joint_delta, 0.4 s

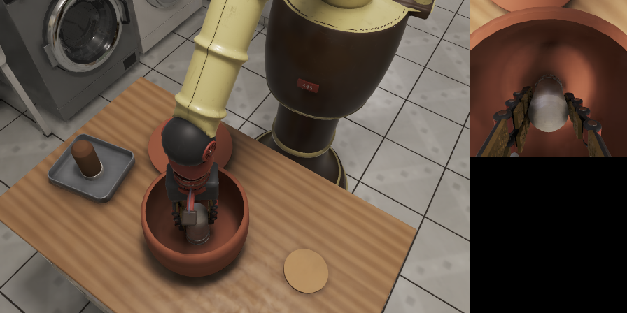R joints 7 41 27 74 0 37 145, 687 -85 99, 0 0 -100, -46 89 0, 48. Torso joints 356. Camera 989 115 864, -52 -21 -83, -42 91 4

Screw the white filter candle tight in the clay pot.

R501502500498507503727514
